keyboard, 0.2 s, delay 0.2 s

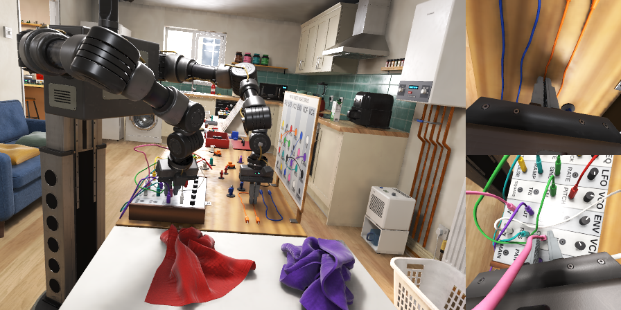R -155 350 915, -22 86 46, 90 -1 44, 17. L 110 402 1036, 1 100 0, -100 1 -7, 3. Base. Camera 1215, 2 23 97, 100 -10 0

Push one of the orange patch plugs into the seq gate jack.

R> d3 r12 s7 z7 L> r6 x3
